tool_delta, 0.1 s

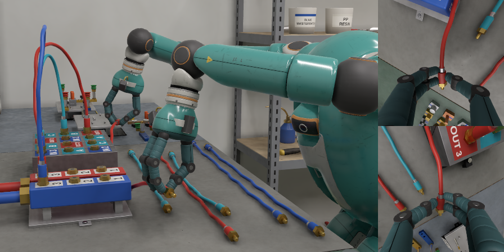R -204 288 1481, -30 95 6, -95 -30 5, 8, tips 0 -14 144, 12 12 146, -12 11 146. L -46 299 914, -21 95 -22, 78 30 55, 9, tips 0 15 144, 12 -11 146, -12 -10 146. Base. Camera 395, 0 20 98, 100 0 0

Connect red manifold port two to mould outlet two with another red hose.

R506504476492504515492t500522489i500482492m500482492 L509493479508504485491t500479490i500518492m500517492 B500500500
